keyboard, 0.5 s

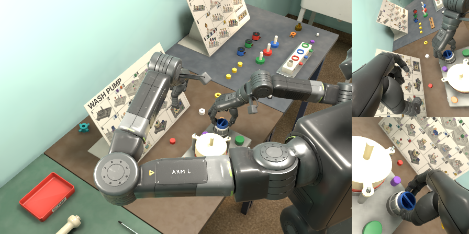R 178 1005 933, -2 100 0, -98 -2 20, 36, tips 16 20 124, 24 71 125, 6 71 125, -10 43 56, -22 41 51. L 20 785 829, 0 100 0, -27 0 -96, 41, tips 15 -8 117, 15 -85 118, 6 -43 74, -10 -40 66, -21 -39 59. Base. Camera 1927, 0 72 69, 100 -1 0

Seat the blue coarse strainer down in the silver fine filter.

R> z19 thumb -1 -11 0 index 0 12 0 middle 0 12 0 ring 0 -1 4 little 0 -2 3
